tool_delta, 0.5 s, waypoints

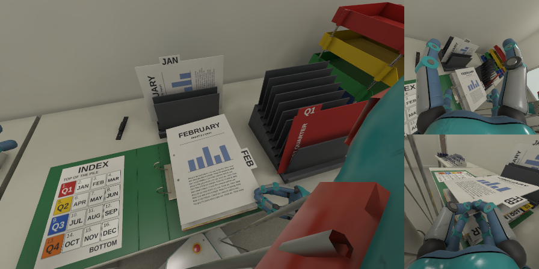R 139 396 119, -96 11 27, 28 61 74, 1, tips 0 -6 122, 7 0 123, 0 8 122, -7 0 122. L -310 139 154, 52 18 84, 9 -98 16, 126, tips 0 73 123, 73 0 123, 0 -73 123, -73 0 123. Base. Head -40 52. Camera 1214, 0 79 62, 100 0 0

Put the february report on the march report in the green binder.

R494504500501499500499t502528475i464501461m503462459r537501463 L500500500
